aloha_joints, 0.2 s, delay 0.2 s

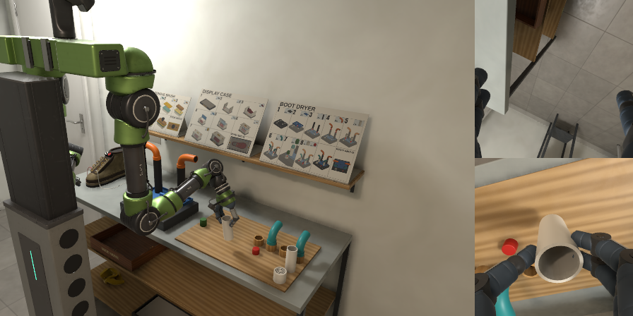R joints 8 -6 115 -39 -100 -95, 431 -336 954, 15 1 -99, 17 98 4, 32, tips 0 -23 144, 12 25 146, -12 26 146. L joints 47 -20 122 -28 -111 -35, 230 477 927, 21 38 -90, -94 -18 -29, 126, tips 0 75 145, 12 -74 147, -12 -74 147. Torso joints 737. Base. Camera -609 -1021 1700, 80 50 -35, 54 -84 4
[0.828, -0.349, 2.134, -0.496, -1.932, -0.611, 1.00, 0.000, 0.075, 0.145, 0.012, -0.074, 0.147, -0.012, -0.074, 0.147, 0.147, -0.109, 2.013, -0.675, -1.738, -1.663, 0.25, 0.000, -0.023, 0.144, 0.012, 0.025, 0.146, -0.012, 0.026, 0.146, 0.737, 0.000, 0.000, 0.000]

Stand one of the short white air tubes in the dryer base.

[0.829, -0.349, 2.134, -0.495, -1.931, -0.612, 1.00, 0.000, 0.075, 0.145, 0.012, -0.074, 0.147, -0.012, -0.074, 0.147, -0.231, -0.127, 2.087, -0.658, -1.719, -1.674, 0.13, 0.000, 0.014, 0.124, 0.012, -0.007, 0.132, -0.012, -0.008, 0.132, 0.737, 0.000, 0.000, 0.000]
